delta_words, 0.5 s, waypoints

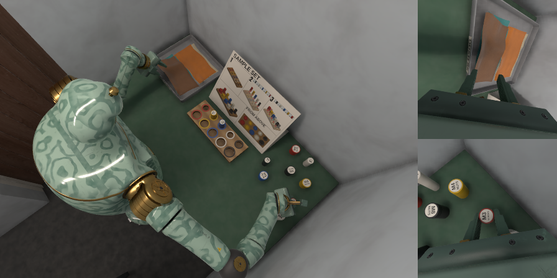R 356 1101 99, 56 82 10, 19 -1 -98, 29. L -253 1025 745, 41 85 32, 69 -52 50, 45. Base. Camera 1164, -1 94 34, 100 1 0

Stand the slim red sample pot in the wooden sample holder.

R left 3 up 57 away 5 tipaway 0 close 4 L right 0 B500500500
